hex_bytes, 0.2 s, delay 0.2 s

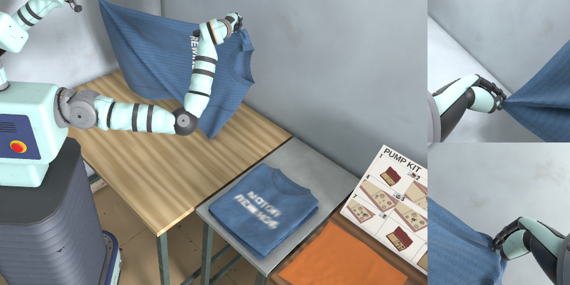R 107 662 1271, 34 76 56, 39 -65 65, 0, tips 10 36 102, 16 48 105, 3 49 105. L -427 664 1478, 33 76 56, -40 64 -65, 0, tips 14 -50 97, 20 -52 107, 4 -38 101. Base. Camera 1174, 3 69 72, 100 -5 0

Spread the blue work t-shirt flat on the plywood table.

7FE888768800800800FFF8008008008008008008008008007F477E775800800800FFF800800800800800800800800800800800800
